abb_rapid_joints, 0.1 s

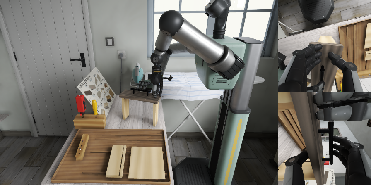R joints 71 56 -117 117 28 11 60, 490 -6 206, 36 93 -1, -1 2 100, 47, tips 0 -35 145, 23 30 146, 0 29 146, -23 29 146. L joints 127 14 -118 124 -56 20 89, 397 36 211, 1 0 -100, 31 95 0, 15, tips 0 17 144, 23 -15 146, 0 -15 146, -23 -15 146. Torso joints 743. Base. Camera 453 1106 725, 4 -91 -42, -100 -4 -2
T_ROB_R: MoveAbsJ [71.2,55.5,-116.6,117.4,27.8,11.5,60.2], vmax, fine, tool0;
T_ROB_R: g_MoveTo 47.2;
T_ROB_R: Set_thumb [0.0,-35.5,144.8];
T_ROB_R: Set_index [23.0,29.6,146.1];
T_ROB_R: Set_middle [0.0,29.4,145.9];
T_ROB_R: Set_ring [-23.0,29.3,146.2];
T_ROB_L: MoveAbsJ [127.1,14.0,-117.6,123.7,-55.9,20.1,89.1], vmax, fine, tool0;
T_ROB_L: g_MoveTo 15.0;
T_ROB_L: Set_thumb [0.0,17.5,144.2];
T_ROB_L: Set_index [23.0,-15.2,146.0];
T_ROB_L: Set_middle [0.0,-15.2,146.0];
T_ROB_L: Set_ring [-23.0,-15.5,146.1];
Set_torso [742.5];
Set_base [0.0,0.0,0.0];

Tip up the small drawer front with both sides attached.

T_ROB_R: MoveAbsJ [71.0,55.3,-116.6,117.1,27.9,11.6,60.1], vmax, fine, tool0;
T_ROB_R: g_MoveTo 32.5;
T_ROB_R: Set_thumb [0.0,2.9,130.6];
T_ROB_R: Set_index [23.0,11.5,141.1];
T_ROB_R: Set_middle [0.0,10.4,140.3];
T_ROB_R: Set_ring [-23.0,11.5,142.2];
T_ROB_L: MoveAbsJ [125.9,13.1,-119.6,123.5,-54.2,18.3,89.1], vmax, fine, tool0;
T_ROB_L: g_MoveTo 4.0;
T_ROB_L: Set_thumb [0.0,8.5,141.2];
T_ROB_L: Set_index [23.0,-11.2,145.0];
T_ROB_L: Set_middle [0.0,-11.2,145.1];
T_ROB_L: Set_ring [-23.0,-11.5,145.1];
Set_base [0.0,0.1,0.0];
